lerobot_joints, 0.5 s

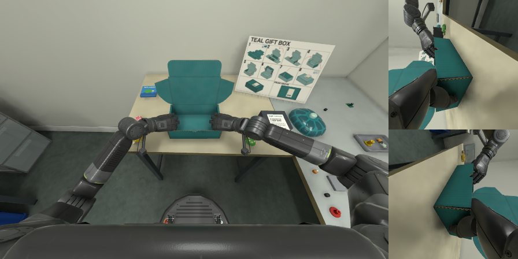R joints 47 51 -68 112 41 -30 -36, 498 -122 28, 71 0 -71, 4 100 5, 4, tips 11 38 125, 21 56 123, 5 58 123, -13 58 122, -28 59 109. L joints 18 30 -25 112 50 -54 -73, 492 118 30, 71 -3 -70, -1 100 -5, 4, tips 10 -37 125, 21 -55 124, 5 -56 124, -12 -57 121, -28 -57 110. Torso joints 277. Base. Head 0 52. Camera 90 -1 557, 57 0 -82, 0 -100 0
{"right_j1.pos": 46.9, "right_j2.pos": 51.0, "right_j3.pos": -67.6, "right_j4.pos": 111.5, "right_j5.pos": 41.3, "right_j6.pos": -30.1, "right_j7.pos": -35.7, "right_grip.pos": 4, "right_thumb_x.pos": 10.6, "right_thumb_y.pos": 38.1, "right_thumb_z.pos": 125.2, "right_index_x.pos": 21.2, "right_index_y.pos": 55.8, "right_index_z.pos": 123.1, "right_middle_x.pos": 4.8, "right_middle_y.pos": 57.6, "right_middle_z.pos": 123.4, "right_ring_x.pos": -12.9, "right_ring_y.pos": 58.3, "right_ring_z.pos": 121.9, "right_little_x.pos": -27.6, "right_little_y.pos": 59.4, "right_little_z.pos": 109.2, "left_j1.pos": 18.3, "left_j2.pos": 30.5, "left_j3.pos": -24.9, "left_j4.pos": 112.0, "left_j5.pos": 50.4, "left_j6.pos": -53.7, "left_j7.pos": -72.5, "left_grip.pos": 4, "left_thumb_x.pos": 10.3, "left_thumb_y.pos": -37.2, "left_thumb_z.pos": 125.4, "left_index_x.pos": 20.7, "left_index_y.pos": -55.1, "left_index_z.pos": 123.9, "left_middle_x.pos": 4.7, "left_middle_y.pos": -56.3, "left_middle_z.pos": 123.9, "left_ring_x.pos": -12.4, "left_ring_y.pos": -57.4, "left_ring_z.pos": 121.1, "left_little_x.pos": -28.3, "left_little_y.pos": -57.4, "left_little_z.pos": 109.8, "t1.pos": 277.2, "forward.pos": 0.0, "left.pos": 0.0, "turn_left.pos": 0.0, "pan.pos": 0.1, "tilt.pos": 52.0}

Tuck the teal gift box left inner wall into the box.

{"right_j1.pos": 48.1, "right_j2.pos": 52.6, "right_j3.pos": -69.9, "right_j4.pos": 110.3, "right_j5.pos": 47.5, "right_j6.pos": -21.7, "right_j7.pos": -39.5, "right_grip.pos": 5, "right_thumb_x.pos": 10.6, "right_thumb_y.pos": 37.1, "right_thumb_z.pos": 125.2, "right_index_x.pos": 21.0, "right_index_y.pos": 56.6, "right_index_z.pos": 123.0, "right_middle_x.pos": 4.8, "right_middle_y.pos": 58.6, "right_middle_z.pos": 123.4, "right_ring_x.pos": -12.9, "right_ring_y.pos": 59.3, "right_ring_z.pos": 121.8, "right_little_x.pos": -27.5, "right_little_y.pos": 60.5, "right_little_z.pos": 109.3, "left_j1.pos": 16.9, "left_j2.pos": 31.7, "left_j3.pos": -23.0, "left_j4.pos": 111.0, "left_j5.pos": 58.4, "left_j6.pos": -48.9, "left_j7.pos": -76.5, "left_grip.pos": 5, "left_thumb_x.pos": 10.3, "left_thumb_y.pos": -36.2, "left_thumb_z.pos": 125.4, "left_index_x.pos": 20.9, "left_index_y.pos": -56.1, "left_index_z.pos": 124.0, "left_middle_x.pos": 4.7, "left_middle_y.pos": -57.3, "left_middle_z.pos": 124.0, "left_ring_x.pos": -12.4, "left_ring_y.pos": -58.5, "left_ring_z.pos": 121.2, "left_little_x.pos": -28.3, "left_little_y.pos": -58.7, "left_little_z.pos": 110.0, "t1.pos": 277.0, "forward.pos": 0.1, "left.pos": 0.0, "turn_left.pos": 0.0, "pan.pos": 0.1, "tilt.pos": 52.0}
